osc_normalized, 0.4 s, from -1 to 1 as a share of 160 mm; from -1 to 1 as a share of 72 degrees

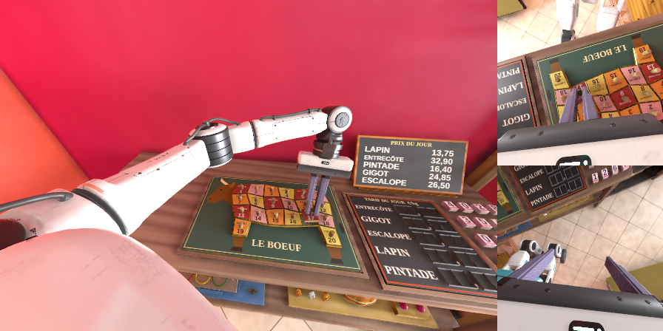R 335 -382 269, 0 0 -100, 0 -100 0, 128. L 499 81 62, -32 -12 -94, -36 93 0, 11. Base. Head 36 38. Camera 140 51 468, 64 46 -62, 59 -81 0

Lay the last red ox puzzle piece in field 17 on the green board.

[0.000, 0.000, 0.000, 0.000, 0.000, 0.000, -1.00, -0.001, -0.001, -0.104, 0.005, 0.005, 0.000, 1.00, 0.000, 0.000, 0.000, 0.000, 0.000]
